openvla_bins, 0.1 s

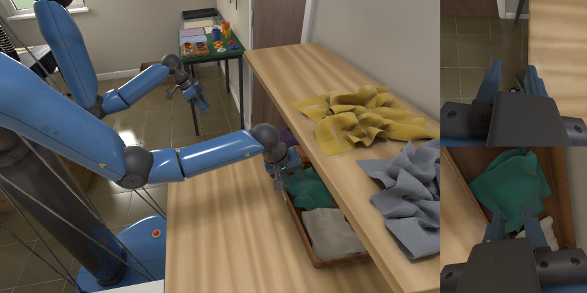R 232 97 744, 55 53 65, 84 -38 -39, 30. L -61 -160 1009, 54 65 54, -3 65 -76, 36. Base. Camera 668, -8 -76 -65

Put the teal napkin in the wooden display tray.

127 125 126 136 137 133 95 128 128 128 128 128 128 97 128 128 128
